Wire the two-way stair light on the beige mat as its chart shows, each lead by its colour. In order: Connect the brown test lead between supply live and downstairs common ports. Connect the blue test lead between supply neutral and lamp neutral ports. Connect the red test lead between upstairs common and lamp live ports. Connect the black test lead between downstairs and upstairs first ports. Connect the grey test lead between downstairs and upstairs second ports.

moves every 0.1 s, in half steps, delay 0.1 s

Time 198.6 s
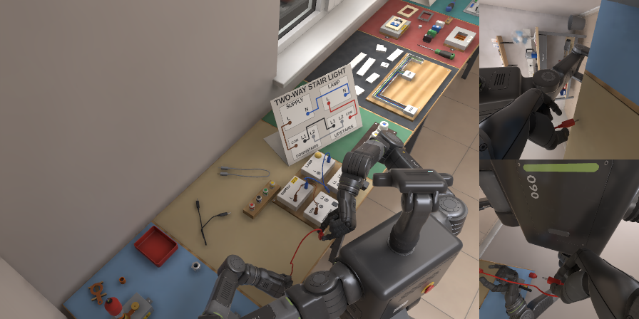C551 R553766392424557468539500408002t517534625i516556626m507545563r490543556l478542551e620774480 L529833384557567548431506572015t515475624i515432625m506456574r490460566l478461559e472767313

L514514510
L508508507
hold
hold
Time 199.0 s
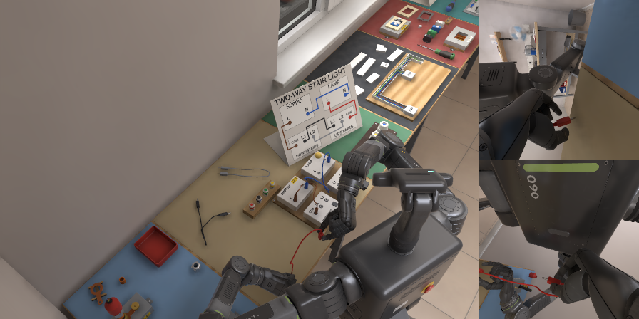C551 R553766392424557468539500408002t517534625i516556626m507545563r490543556l478542551e620774480 L531836386556566550430506571015t515475624i515432625m506456574r490460566l478461559e471770315

hold
Lt500496500i500504500
hold
Li500504500
Lt500497500i500504500
Li500504500
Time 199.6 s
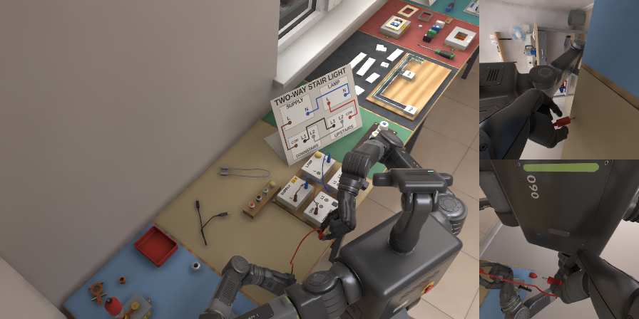C551 R553766392424557468539500408002t517534625i516556626m507545563r490543556l478542551e620774480 L531836386556566550430506571010t515471624i515435625m506456574r490460566l478461559e471770315

Lt500497500i500504500
Li501505500
Lt500497500i501505500
Li501505500
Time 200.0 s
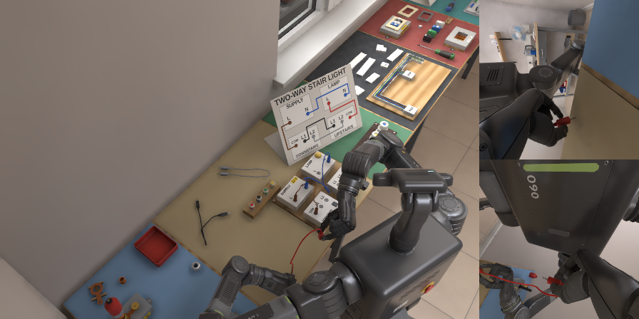C551 R553766392424557468539500408002t517534625i516556626m507545563r490543556l478542551e620774480 L531836386556566550430506571004t515468624i516441625m506456574r490460566l478461559e471770315

Lt500497500i500505500
Lt500498500i500503499
Lt501491497i501509496m500500498r500500498l501500498
Lt502484494i503515493m500500497r500500497
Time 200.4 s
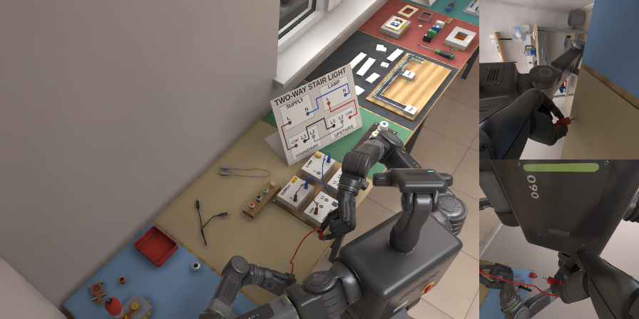C551 R553766392424557468539500408002t517534625i516556626m507545563r490543556l478542551e620774480 L531836386556566550430506571003t515468624i516443626m506456574r490460566l478461559e471770315

Lt502483494i503515494l501500497
Lt502483494i503515494m500500497r500500497
Lm500500497r500500497l501500497
Lt502484495m500500497
